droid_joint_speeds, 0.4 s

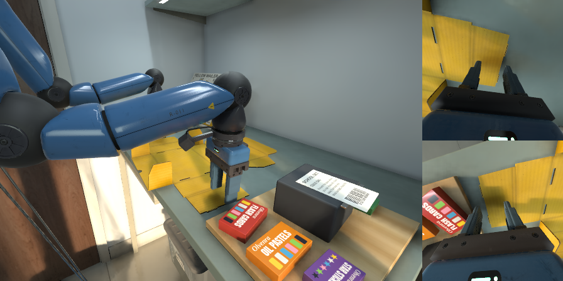R joints 6 16 87 4 -104 -5, 532 -249 31, 0 7 -100, 0 100 7, 50. L joints 4 17 86 4 -103 -4, 538 233 32, 0 -7 -100, 1 100 -7, 50. Torso joints 802. Base. Camera 299 -579 298, 49 81 -34, 86 -51 1

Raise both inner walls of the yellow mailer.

[0.00, 0.00, -0.04, 0.00, 0.04, 0.00, 0.47, 0.00, 0.00, -0.03, 0.00, 0.04, 0.00, 0.47, 0.000, 0.000, 0.000, 0.000]
